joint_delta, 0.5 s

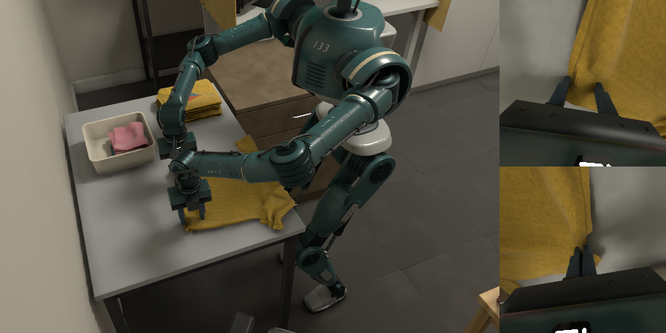R joints 72 14 -86 73 73 -85 -28, 510 -44 45, 0 -1 -100, 100 -6 0, 4. L joints 80 24 -105 73 87 -69 -41, 528 131 15, 0 -1 -100, -100 4 0, 45. Torso joints 389. Base. Camera 694 967 988, -28 -68 -68, -92 38 0

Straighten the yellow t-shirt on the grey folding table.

R500499500498501500498499 L496498500495499502498485
